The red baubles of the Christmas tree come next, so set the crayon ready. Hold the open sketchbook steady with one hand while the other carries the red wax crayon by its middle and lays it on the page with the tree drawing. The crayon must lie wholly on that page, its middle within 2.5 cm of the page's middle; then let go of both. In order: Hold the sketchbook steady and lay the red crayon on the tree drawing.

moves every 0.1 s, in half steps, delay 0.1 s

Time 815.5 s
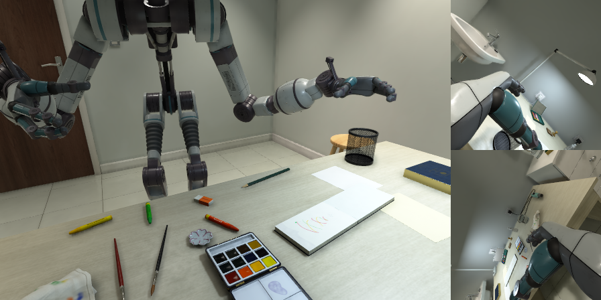C522 R411528392600506499496545411119t521486652i530630654m506630655e317565512 L604535449458514410410507543119t521513652i530370654m506370654e525573583

hold
Ri499500500m500498500
Ri497500500m500476498
Ri494500500m501446482
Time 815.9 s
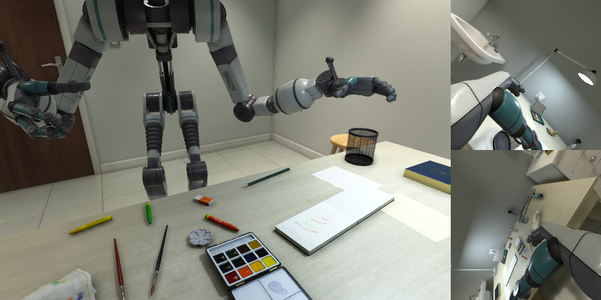C522 R411528392600506499496545411119t521486652i529630654m506629654e317565512 L604535449458514410410507543119t521513652i530370654m506370654e525573583

Ri493500499m502433454
Rm502450448 L500500500
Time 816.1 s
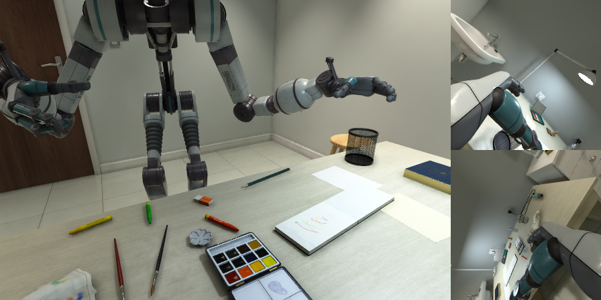C522 R411528392600506499496545411110t521486652i527630653m506604651e317565512 L604535449458514410410507543119t521513652i530370654m506370654e525573583

Rm502478462
hold
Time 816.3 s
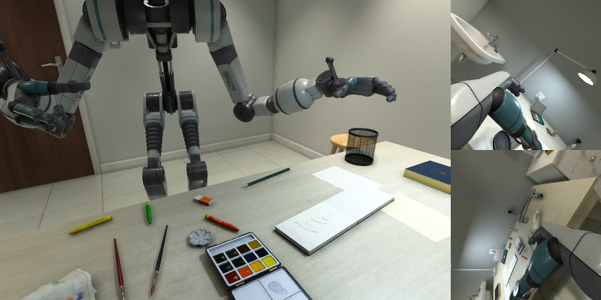C522 R411528393600506499496545411085t521486652i522626654m508557607e317565512 L604535449458514410410507543119t521513652i530370654m506370654e525573583

Rm501498492
Ri499499500m500500494
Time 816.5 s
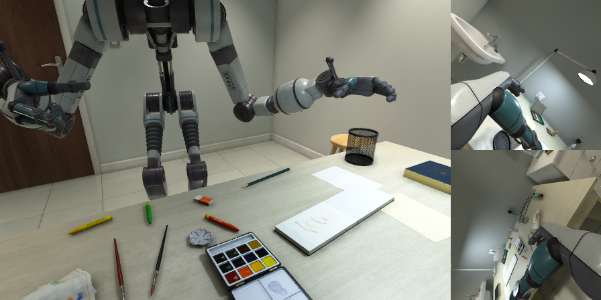C522 R411528393600506499496545411084t521486652i522625654m508555598e317565512 L604535449458514410410507543119t521513652i530370654m506370654e525572583

R506500498t500503501i499496500 L494500490t500497501i500503501m500504500
R513502495t500507501i500493500m500500498 L485502473501502497500t500493501i500507501m500507500
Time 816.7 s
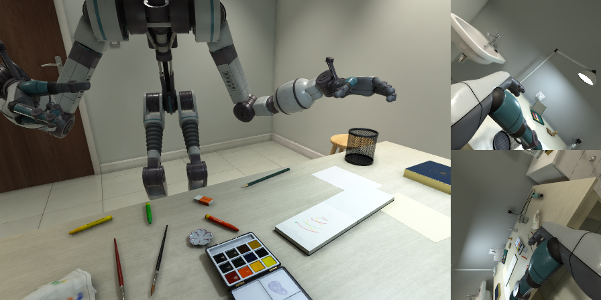C522 R411528392600506499496545411082t521486652i522623655m509554594e317565512 L604535449458514410410507543119t521513652i530370654m506370654e525572583

R522502489t500510501i500493499 L476504454503504490500t500490501i500510501m500510500
R528504485499500503500t500511501i500493499 L470504439506508483500t500489500i500511500m500511500
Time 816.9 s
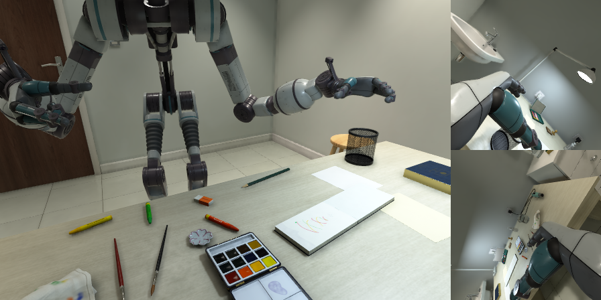C522 R413528392600506499496544411075t522491653i521617656m508555593e318566512 L602536446457515411411508544113t522509653i530376655m506375654e525573582

R536504482498500505500t500510500i500493499 L466504434510512475500t500490500i500510500m500511500
R544508481497498510500t500511500i500492500 L471502441512516470500t500495501i500502500m500502500
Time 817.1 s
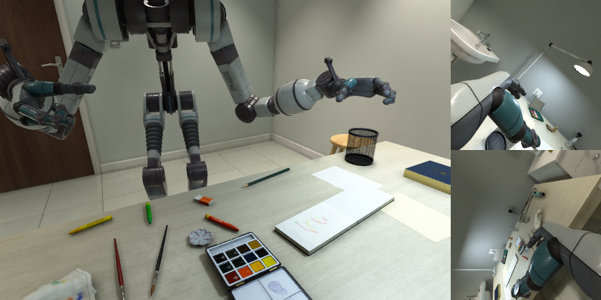C522 R416528390600507499496544410066t522498653i521613655m509554593e320566509 L598536439456521413413513547099t522502653i530383655m506382654e527573579

R549510477497498514500t500511500i500490496 L474500448510518466500t500484501i500509501m500506500
R553510475496498517500t500510499i501489491 L478500453510518466500t500498500i500501500m500502500
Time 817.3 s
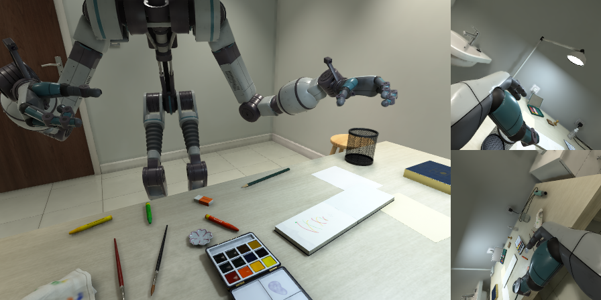C522 R421530388599511500495543410056t522505653i522608655m509554593e322566505 L595537433453530417418521553093t522498654i530385655m506385654e532571577

R551510476495498519500t500510493i502490485 L477502457513516467500t500495500i500503500m500503500
R549512477493498522500t502511486i503491484 L477502457513516467500t500487500i500509500m500506500
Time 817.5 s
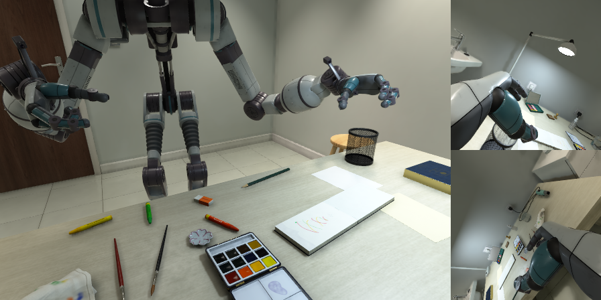C522 R427531386599517501494541409045t522511653i522599648m509554593e324566500 L593538428452539421425528559083t522492654i530389655m506388654e538569576

R545512478492498523500t502510483i502491490 L477502457511516468500t500504499i500499499m499500500
R546514480493496522500t502506487i502491496 L476502456511516468500m500499500e547476473
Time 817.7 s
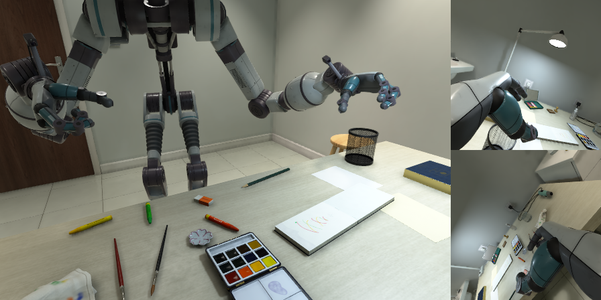C522 R432533383597524501491538408034t523519644i524593637m509554593e326566495 L590538424453548426432534565074t522486654i530394655m506390654e544566574

R546514480493496522500t500506492i500497499 L476502456511518468500
R546516480493498522500t500508497i500497500 L476502456512518465500
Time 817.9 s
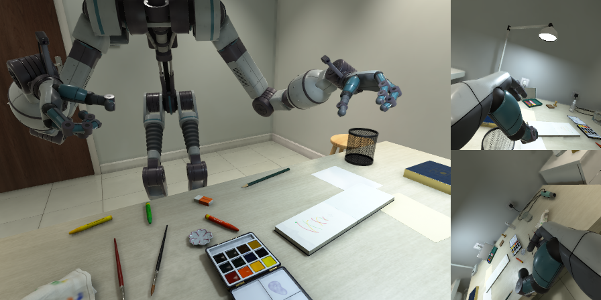C522 R437535382595532502490535407028t524523635i525587636m509554593e329565489 L588539420455556431440539570085t521494653i530389654m506388654e549563572

R544518481493498522500t500501501i500499499 L477506457512516465500
R544518481493496522500t500502502i501494498m500500498 L475504458511516468500
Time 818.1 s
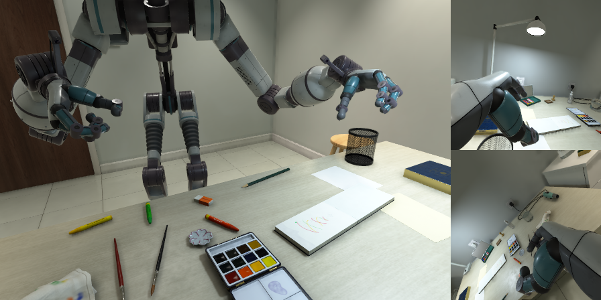C522 R441537379592539502488531406023t524527634i525587635m509554593e331564485 L586540415458565437450542576088t521496653i530388654m506388654e555560569

R543518479493496522500t500496499i500498500m499500500 L475506456511516468500
R544520481493498522500t500501498m500500501 L475506456511516468500
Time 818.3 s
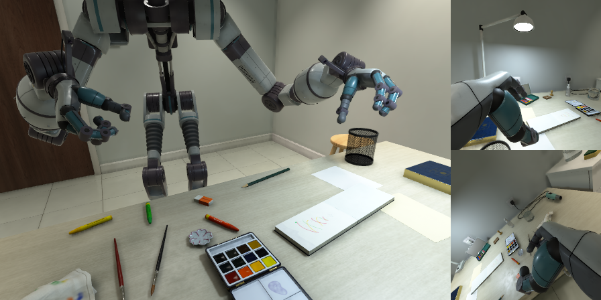C522 R446539377589546502488528405022t524527635i526584634m509554592e334563480 L583541411463572442460544580088t521496653i530388654m506388654e560556566

R544522481493498522500t500505498m500500501 L475508456511518468500
R545522483493496522500t500505499 L475506458511518468500
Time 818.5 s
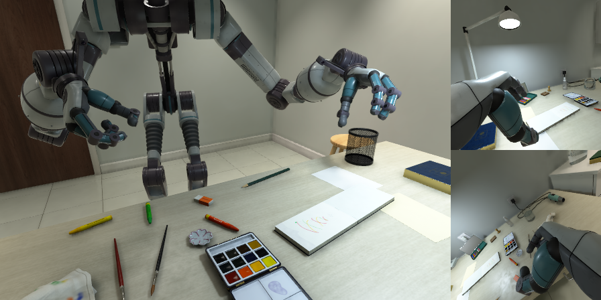C522 R450542376585553502487525404023t524527633i525584635m508554593e338562475 L581542406469579447470544584088t521496653i530388654m506388654e565553562

R544522481493496522500t500502500i500499500 L475508456510516466500
R542522482493498522500t501505498i501493497m500500497 L473508457510516466500e528472451
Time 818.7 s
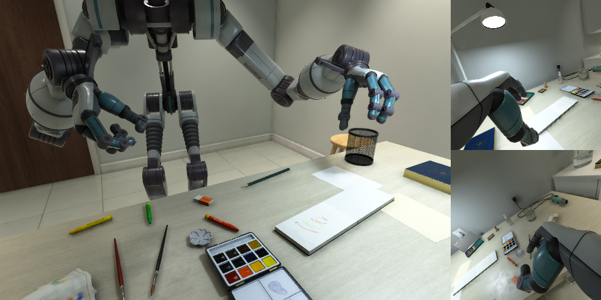C522 R455544374580560502487521403019t524530633i525584635m508554593e341561471 L579543402475585453481544588088t521496653i530388654m506388654e569549558

R542524482493498522500t500501500i500500499m500501500 L471510458511516468500
R542524482493496522500i500502500m500500501 L473510457511516468500
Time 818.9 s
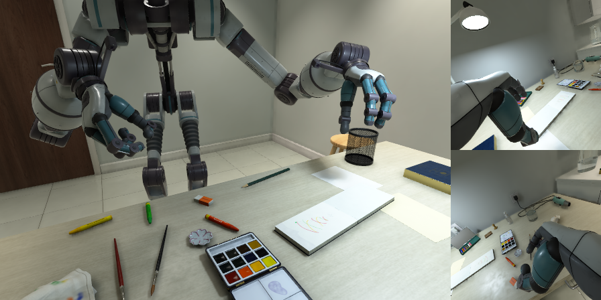C522 R459547372575566501486518403015t524532632i526581634m508554592e345560467 L576545398483589458492542591088t521496653i530388654m506388654e573546552

R543526483493496522500 L473512457511518468500
R543528483493498522500 L473512459511518468500
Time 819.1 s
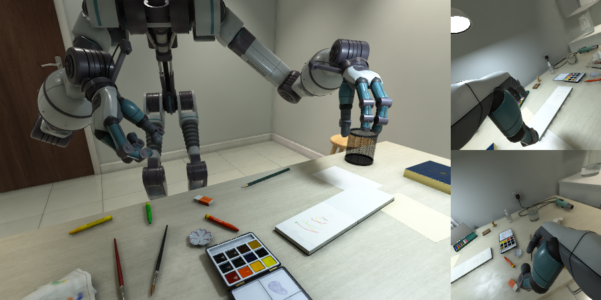C522 R463550370570572501486514402017t524532633i526584634m508555593e349559464 L574546393492592463502538593088t521496653i530388654m506388654e575543547

R543528483493498522500 L472512460511516468500
R541528484493496522500 L472516460511516468500
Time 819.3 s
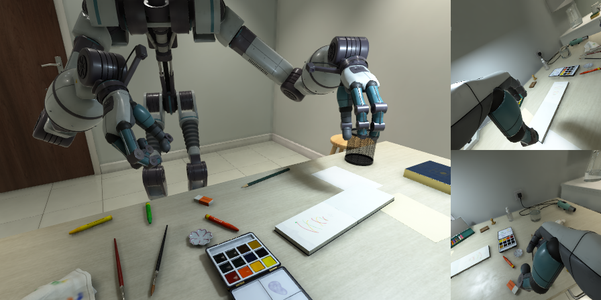C522 R468553368564577499486511402017t524532633i526584635m508554593e353558461 L572548389501594467512533594088t521496653i530388654m506388654e577540541

R540532482493496520500 L472516460511518468500
R542534482493498520500 L472518460511518468500
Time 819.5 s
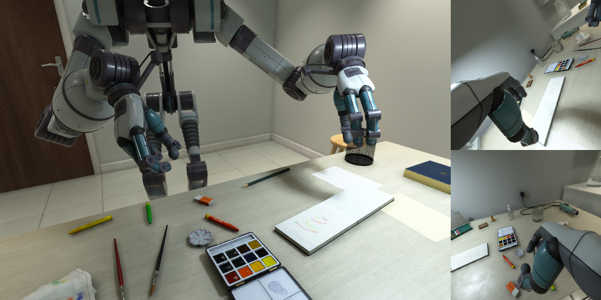C522 R472557366557582498487507401017t524532633i526585635m508554593e357557458 L569550385510595471521526594088t521496653i530388654m506388654e578538535

R545536483493498520500 L471520458509516467500
R543536483495498515500 L470524456509516469500
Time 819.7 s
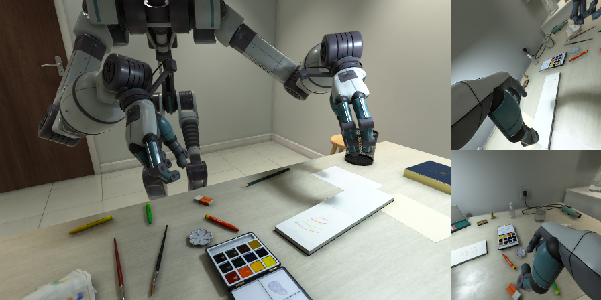C522 R476561364551586497488504401018t524532633i526585635m508554593e362556455 L567552381520595474530519594088t521496653i530388654m506388654e578536528

R535536486497498510500e529494487 L466530451510516470500
R529532487498500505500e522496491 L464538445510514470500
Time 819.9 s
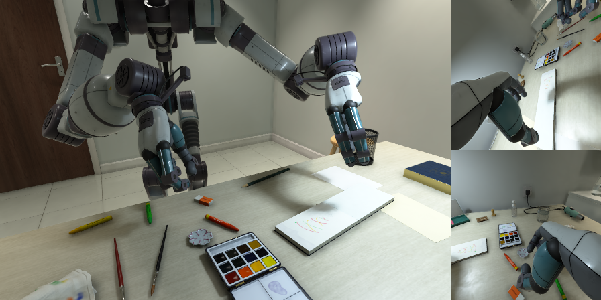C522 R480565363547588496488502401018t524532633i526585635m508554593e366555453 L565554376529593476537512592088t521496653i530388654m506388654e577535522

R522526489497500503500 L465540447507512478500
R517520494 L473534459504506488500
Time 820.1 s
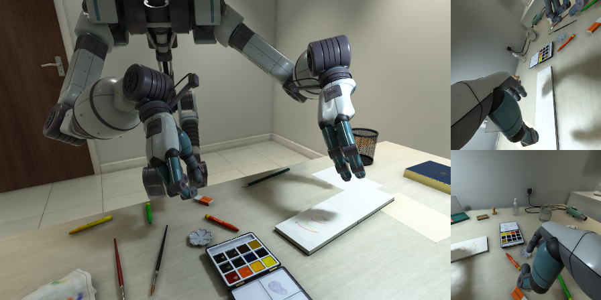C522 R483568361546589495489501401018t524532633i526585635m508554593e369555452 L561559371538590478542504590088t521496653i530388654m506388654e574536514

R510512498 L487524477500502496500
R504504500 L495510491
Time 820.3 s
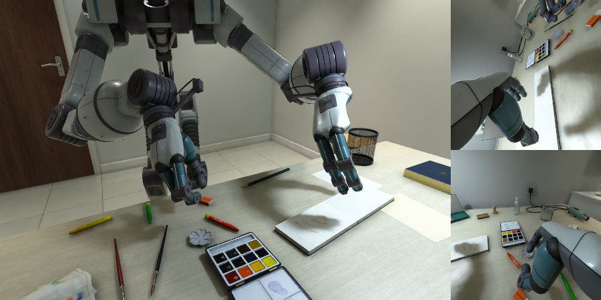C522 R485570361545589495489500401018t524532633i526585635m508554593e370555452 L559562367540589479544501590088t521496653i530388654m506388654e571536509

hold
hold
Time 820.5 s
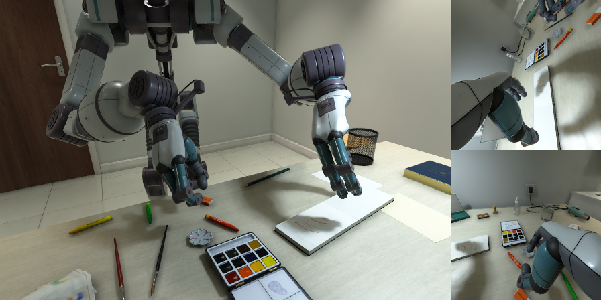C522 R485570361545589495489500401018t524532633i526585635m508554593e371555452 L559563366540589478544502590088t521496653i530388654m506388654e570537508

R501500497 L502502499
R512504491 L510506498
R523508482 L518514495
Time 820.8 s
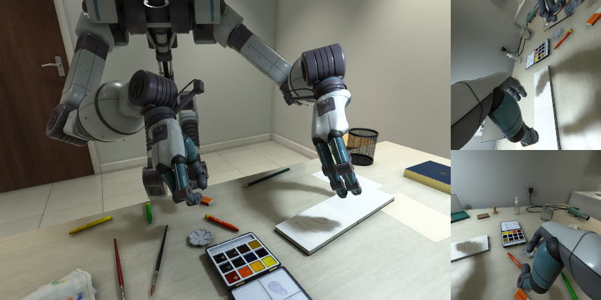C522 R485570361545589495489500401018t524532633i526585635m508554593e371555452 L559563366540589478544502590088t521496653i530388654m506388654e570537508

R539520474 L522530496
R545532467 L520542497
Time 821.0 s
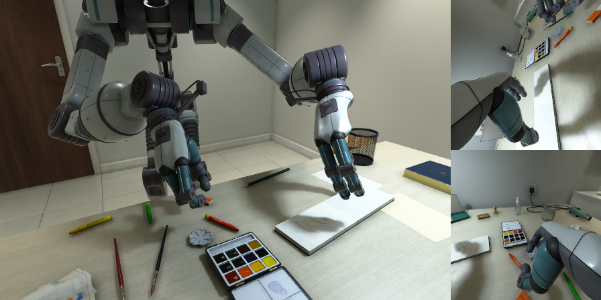C522 R487571359545589495489500401018t524532633i526585635m508554593e374554452 L561564366540589478544502590088t521496653i530388654m506388654e570537508

R537546475 L512546498498500501500
R521554483 L506542498
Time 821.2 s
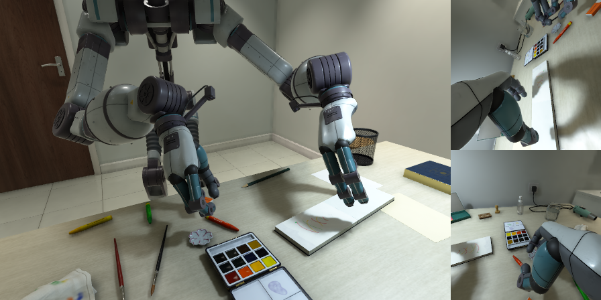C522 R492574356545589495489500401018t524532633i526585635m508554593e379554451 L563568365540589478544502590088t521496653i530388654m506388654e570538509

R508550493e508504505 L500534500
R504536499 L500524500
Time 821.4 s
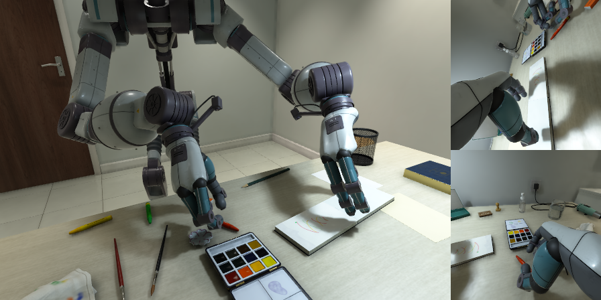C522 R494578354545589495489500401018t524532633i526585635m508554593e382554451 L563572365540589478544503590088t521496653i530388654m506388654e569539510

R502524499 L500518500
R500522500 L501518502
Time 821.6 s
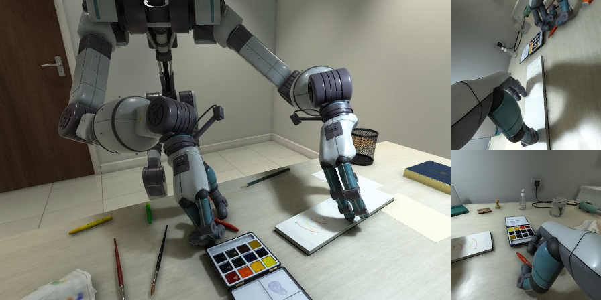C522 R495584353545589495489500401018t524532633i526585635m508554593e382554451 L564575365540589478544503590088t521496653i530388654m506388654e568540510

R499516498t500500501
Lt502500501i501500501
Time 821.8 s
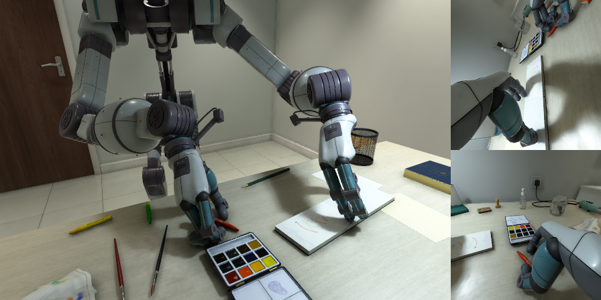C522 R495584354545589495489500401017t524532632i526585635m508554593e382555452 L563575365540589478544503590088t520496653i529388654m506388654e568540510

R501516497 Lt503500501
Ri499500501 Li502501501
R501514497t499501502i500499501 Lt504501500
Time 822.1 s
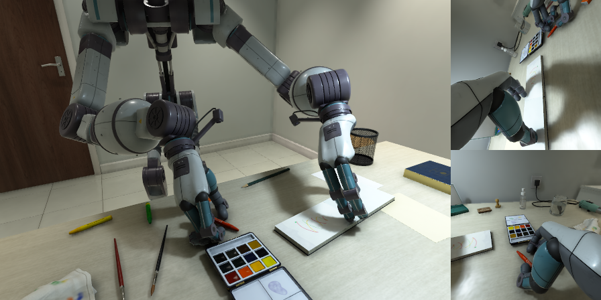C522 R495585354546589495489500401017t525532632i526584634m508554593e382555452 L563575365540589478544503590088t519496653i529388655m506388654e568540510

R501508497t499504501i500496501 L503516497t505501500
R501504497 L503514497
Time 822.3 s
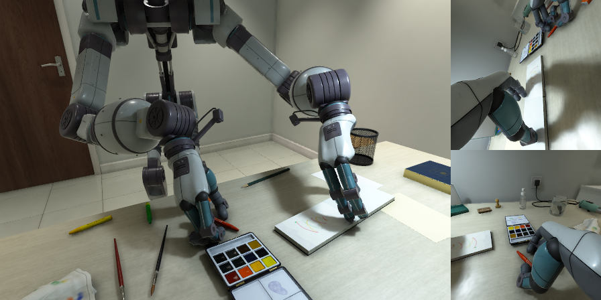C522 R495584354546589495489500401017t525532632i525584635m508554593e382555452 L563575365540589477544503590088t519496653i529388655m506388654e568540510

R501504497t499504500i500495500 L502512499i502500500
R501504497i501495500
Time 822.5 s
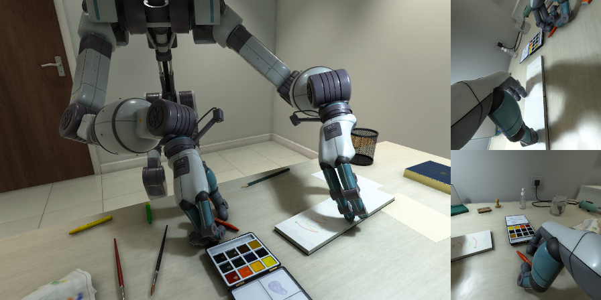C522 R495584354545589495489500401013t525535633i526581635m508554593e382555452 L563575365540589477544503590088t520497653i530388655m506388654e568540510

Rt499502500i500495500 L502512499
Rt499502500i500495500 Lt504500501
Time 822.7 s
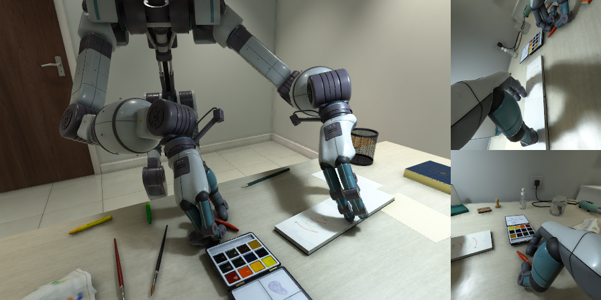C522 R495584354545589495489500401010t525536633i526578635m508554593e382555452 L563575365540589477544503590088t521496653i530388655m506388654e568540510

Rt499503500i500495500
Ri501495500 Lt504500501
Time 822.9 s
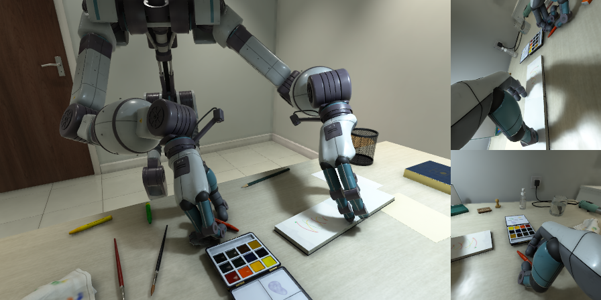C522 R495584354545589495489500401007t525537633i526575636m508554593e382555452 L563575365540589477544503590088t521496653i530388655m506388654e568540510

Rt500503500i501495500 Li501500499
Rt500504500i501495500 Lt502499500i500501500m500501500
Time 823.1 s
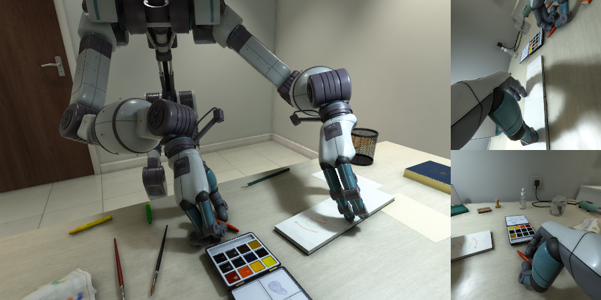C522 R495584354545589495489500401004t525539633i527572636m508554593e382555452 L563575365540589477544503590088t521496654i530388655m506388654e568540510

Ri500495500 Lt501495500i500503500m500502500
Rt499504500i500495500 Lt501490500i500506501m500504500
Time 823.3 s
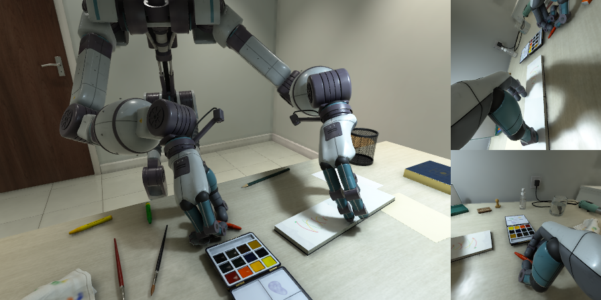C522 R495584354545589495489500401001t525541633i528569636m508554593e382555452 L563575365540589478544503590088t520497654i530388654m506388654e568540510

Rt499500500i500499499
Rt500502499i501497498m500500498 Lt502493500
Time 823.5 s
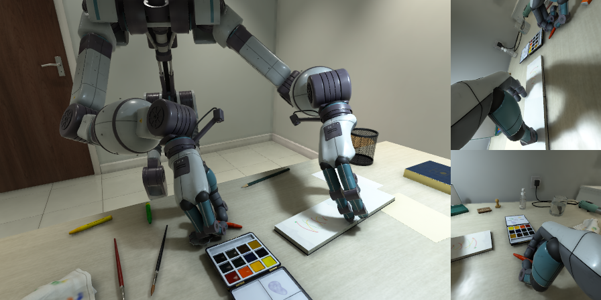C522 R495584354545589495489500401000t525542633i527567636m509554593e382555452 L563575365540589477544503590084t519493653i530389655m506390654e568540510

Rt500505497i501495496m500499496 Lt502498500i500503500m500499500
Rt500508497i501493496 Lt502500500i500501500m500498500
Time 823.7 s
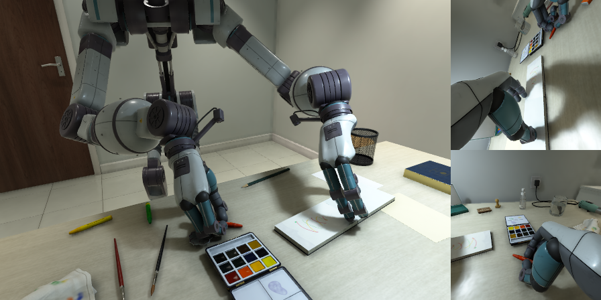C522 R495584354545589495489500401000t525542633i528567635m509554593e382555452 L563575365540589477544503590080t519491653i530389655m506391654e568540510

Rm500500496 Lt502502500
Rm500500496 Li501500500m500498500
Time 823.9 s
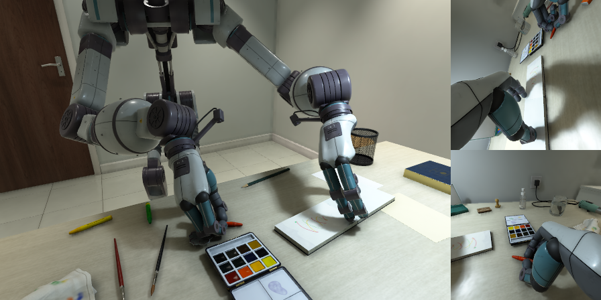C522 R495584354545589495489500401000t524543632i528566635m509553590e382555452 L563575365540589477544503590081t519491653i529390655m506390654e568540510

R501494497t501508497i502493496m500500496 Lt502503500
R501486497m500500496 Li501499500
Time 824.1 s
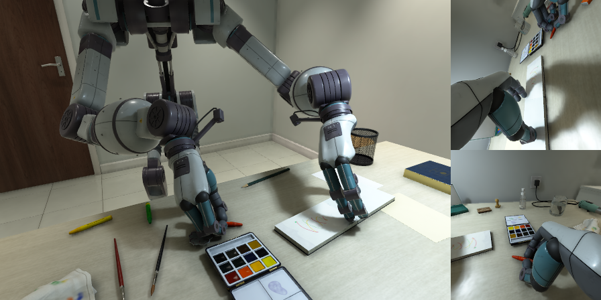C522 R495584354545589495489500401000t524543632i528567635m509554587e382555452 L563575365540589477544503590082t519491653i529390655m506389654e568540510

R504476499t501507498i501493497m500500496
R506472500t500504499i500495498m500500496 Lt502503500m500499500
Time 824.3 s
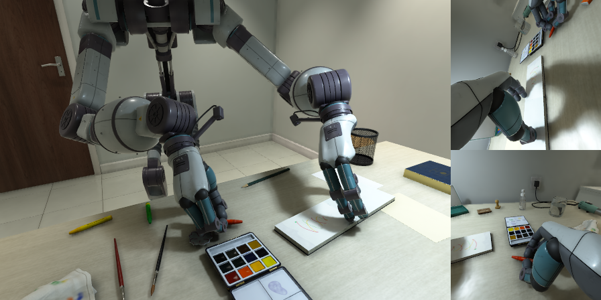C522 R495583354545589495489500401000t525543633i529567635m509554585e382555452 L563575365540589477544503590082t519492653i529390655m506389654e568540510

R510466498t500503499i500496498m500500496
R513466499m500501497 Lt502504500
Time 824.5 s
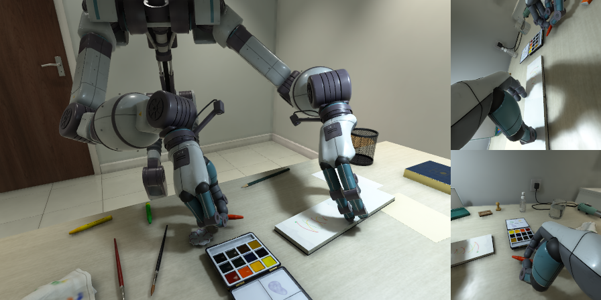C522 R496579354545589494489500401000t524543633i528566636m509554582e382554451 L563575365540589477544503590083t519492653i529389655m506388654e568540510

R510478498e504488488
Rm500501499
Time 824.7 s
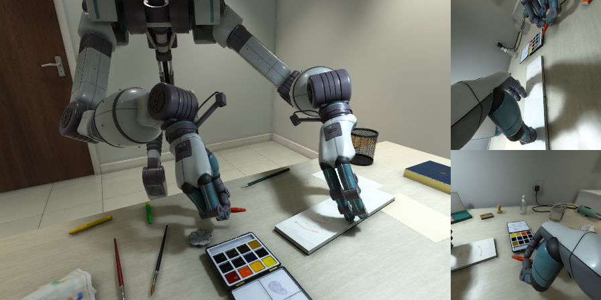C522 R497575354545589494489500401000t524543633i528567636m509554580e384553450 L563575365540589477544503590083t519492653i529390655m506388654e568540510

R499502498
hold
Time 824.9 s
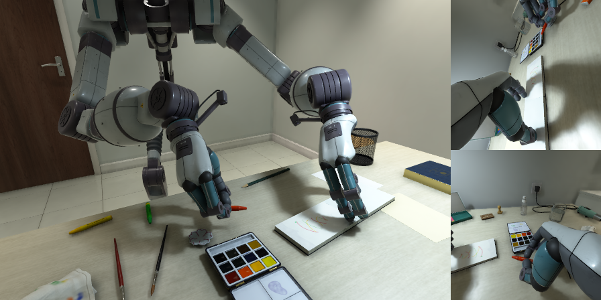C522 R497575354545589494489500401000t524543633i528567636m509555580e383552449 L563575365540589477544503590084t519493653i529389655m506388654e568540510

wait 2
R501504497
hold
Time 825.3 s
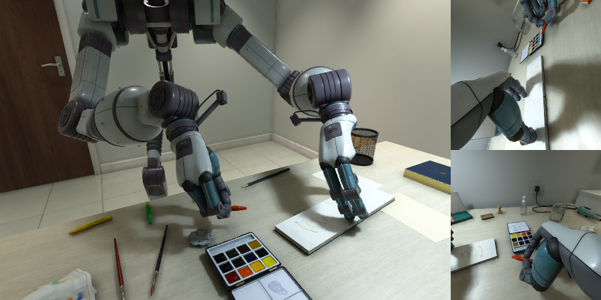C522 R497575354545589494489500401000t524543633i528567636m509555580e383552449 L563575365540589477544503590084t519493653i529389655m506388654e568540510

hold
hold
